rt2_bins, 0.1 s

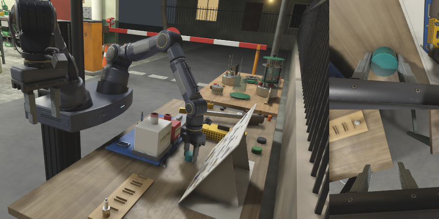R 351 -540 336, 0 0 -100, -17 -99 0, 48. L 558 8 16, 0 0 -100, 85 -52 0, 45. Base. Camera 849 -965 592, -38 86 -35, 90 43 7

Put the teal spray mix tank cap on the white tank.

0 128 128 128 128 128 128 144 128 128 140 128 128 130 171 128 128 128
